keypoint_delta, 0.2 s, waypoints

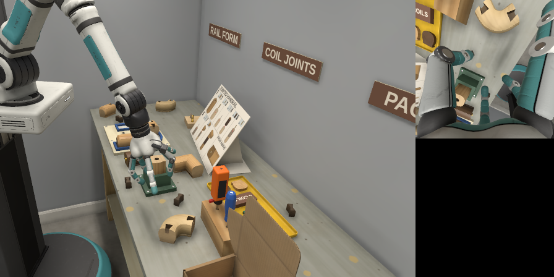R -127 577 864, 28 96 0, -95 28 15, 78, tips 0 -47 147, 113 -36 129, 28 38 147, -27 38 147, -113 -37 129. Base. Camera 1520, 3 45 89, 100 -7 0

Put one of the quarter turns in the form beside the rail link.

R524516439486508489506495536t500500500i501500499m500499500r500500500l500499500 B500500500
